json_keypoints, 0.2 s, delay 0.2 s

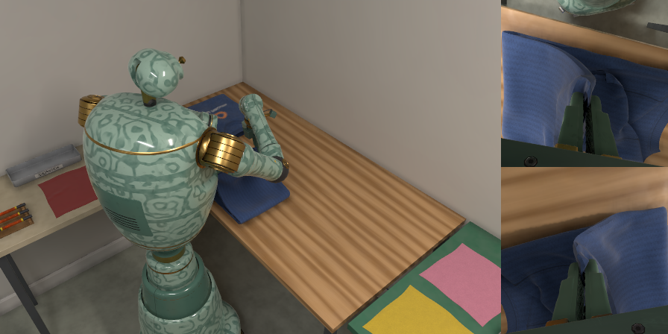R 476 -137 170, 7 -12 -99, -41 -91 8, 4. L 285 -51 169, 3 -10 -99, 41 91 -8, 5. Base. Camera -793 -775 1245, 68 36 -64, 46 -89 -2
{"right": {"points": [467.9, -122.4, 288.4, 480.9, -125.8, 168.5, 470.8, -147.8, 170.5]}, "left": {"points": [281.7, -38.6, 288.2, 290.5, -39.0, 167.8, 280.2, -62.0, 169.8]}, "base": [0.0, 0.0, 0.000]}

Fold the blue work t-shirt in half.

{"right": {"points": [469.9, -116.5, 284.4, 482.2, -122.4, 164.7, 473.9, -140.5, 166.4]}, "left": {"points": [284.6, -32.4, 284.2, 292.0, -35.8, 164.0, 283.9, -54.0, 165.7]}, "base": [0.0, -0.1, 0.000]}
